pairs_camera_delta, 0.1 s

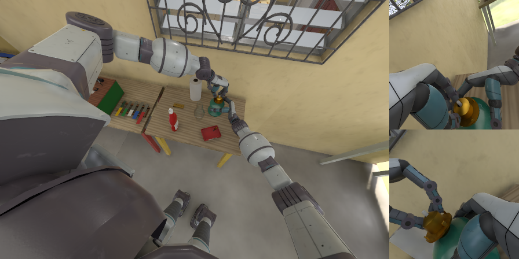R 163 -188 937, -81 -36 47, 55 -75 38, 97, tips 21 -8 153, 31 109 155, 6 108 154. L 158 -231 868, 1 44 90, -94 32 -15, 16, tips 18 -40 151, 31 -80 155, 9 -73 151. Base. Camera 835, 0 -45 -89

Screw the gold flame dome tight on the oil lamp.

R: position x=-2 y=-3 z=+4 rotation rx=-0.8 ry=-0.6 rz=-0.6 grip=-15 thumb thumb_x=+1 thumb_y=+42 thumb_z=+3 index index_x=-1 index_y=-26 index_z=-2 middle middle_x=+0 middle_y=-12 middle_z=-2 | L: position x=+3 y=+9 z=-1 rotation rx=-1.0 ry=+1.6 rz=+4.2 grip=-15 thumb thumb_x=+5 thumb_y=-11 thumb_z=-3 index index_x=+1 index_y=+11 index_z=-3 middle middle_x=+0 middle_y=+0 middle_z=+0 | base forward=+0 left=+0 turn_left=+0.0
